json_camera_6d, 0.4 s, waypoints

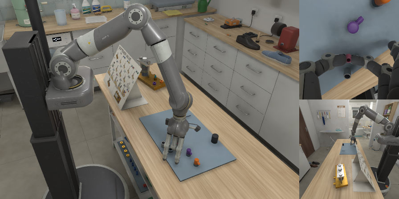R 138 231 1234, 0 82 57, -39 52 -76, 7, tips 0 -18 157, 30 95 176, 0 13 159, -30 96 176. Base. Camera 936, 0 -82 -57
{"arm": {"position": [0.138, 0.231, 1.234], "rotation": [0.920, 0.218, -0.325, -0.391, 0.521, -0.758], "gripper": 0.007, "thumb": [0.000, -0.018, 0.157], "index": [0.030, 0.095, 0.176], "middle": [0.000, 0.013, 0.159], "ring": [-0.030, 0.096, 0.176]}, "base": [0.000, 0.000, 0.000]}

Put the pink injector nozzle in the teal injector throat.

{"arm": {"position": [0.144, 0.155, 1.290], "rotation": [0.914, 0.229, -0.335, -0.405, 0.516, -0.755], "gripper": 0.000, "thumb": [0.000, -0.007, 0.151], "index": [0.030, 0.094, 0.176], "middle": [0.000, -0.006, 0.149], "ring": [-0.030, 0.096, 0.176]}, "base": [0.000, 0.000, 0.000]}
